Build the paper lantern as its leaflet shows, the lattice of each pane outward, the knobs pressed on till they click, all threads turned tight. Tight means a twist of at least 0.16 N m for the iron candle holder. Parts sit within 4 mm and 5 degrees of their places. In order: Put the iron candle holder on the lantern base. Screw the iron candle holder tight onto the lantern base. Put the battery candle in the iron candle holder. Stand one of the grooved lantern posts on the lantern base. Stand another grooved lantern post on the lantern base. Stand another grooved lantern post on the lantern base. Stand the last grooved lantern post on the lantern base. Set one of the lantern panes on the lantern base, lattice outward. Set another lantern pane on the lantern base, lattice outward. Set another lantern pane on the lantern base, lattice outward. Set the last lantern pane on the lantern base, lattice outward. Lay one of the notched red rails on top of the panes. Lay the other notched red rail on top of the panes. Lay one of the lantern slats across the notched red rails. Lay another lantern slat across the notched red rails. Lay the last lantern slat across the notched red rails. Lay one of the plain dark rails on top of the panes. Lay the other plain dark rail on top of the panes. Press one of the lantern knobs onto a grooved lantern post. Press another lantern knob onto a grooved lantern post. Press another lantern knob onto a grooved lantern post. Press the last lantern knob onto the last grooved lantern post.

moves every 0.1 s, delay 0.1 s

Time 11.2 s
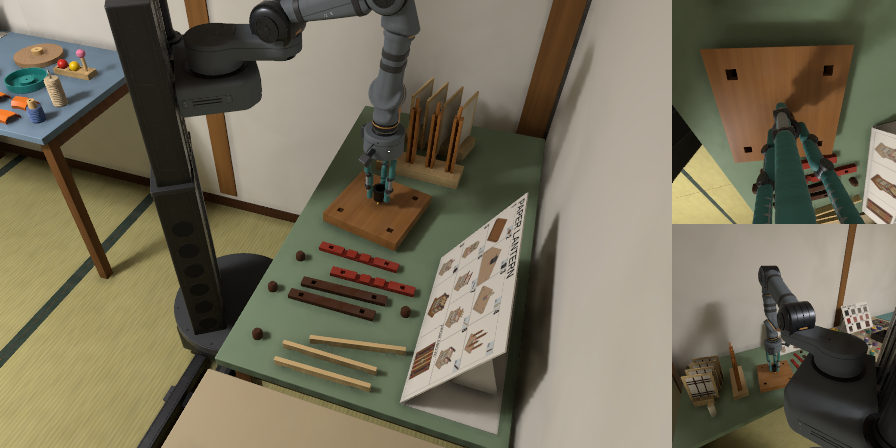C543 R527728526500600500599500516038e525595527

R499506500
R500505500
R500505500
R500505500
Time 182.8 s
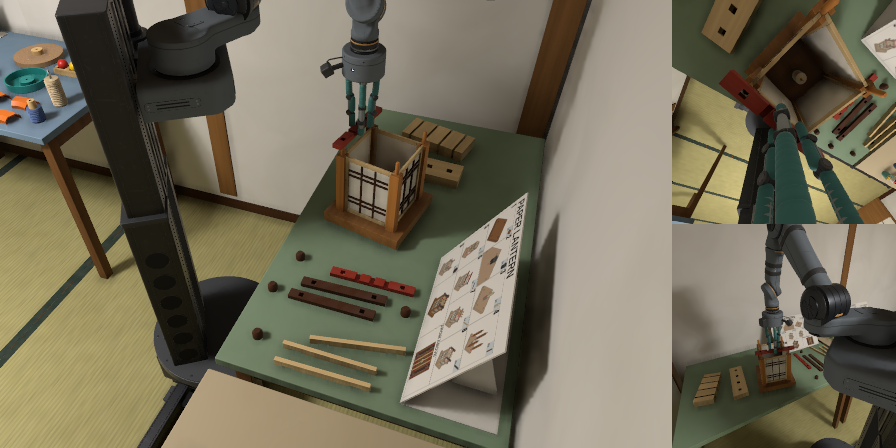C543 R513682537500600500585500447035e488555542

R500506500
R500505500
R500505500
R500506500
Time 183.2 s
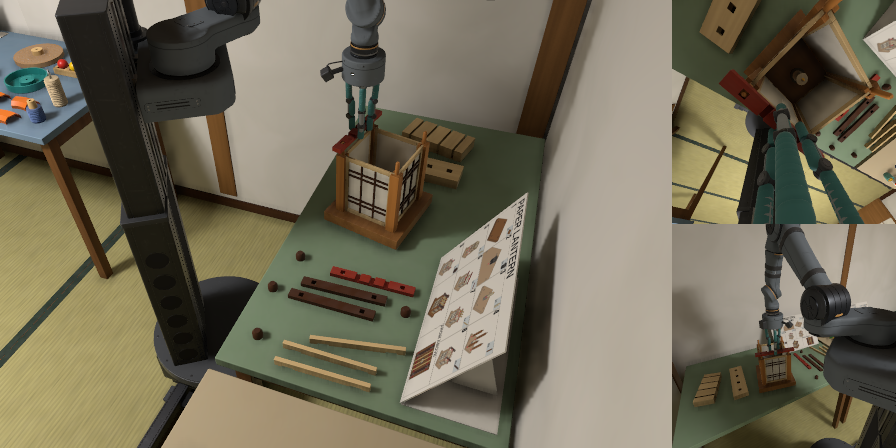C543 R513685537500600500585500447035e490556542

R500506500
R500505500e499505501
R500505500
R499505500
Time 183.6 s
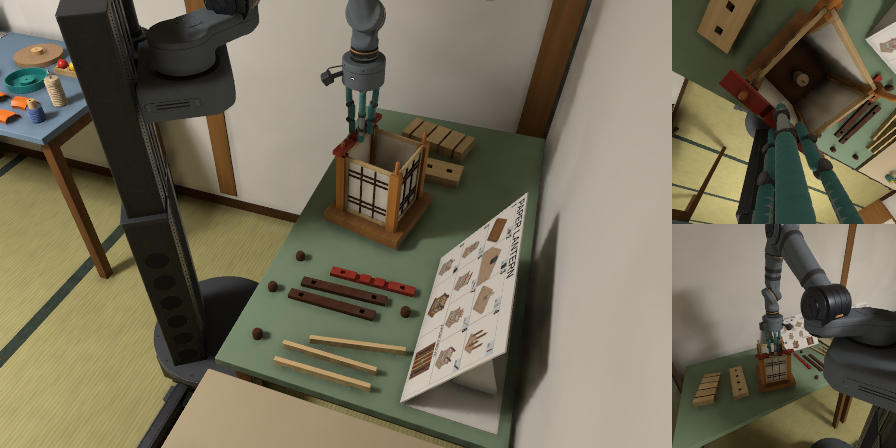C543 R513687537500600500585500447035e490559542

R501505499
R501506500
R500506500
hold
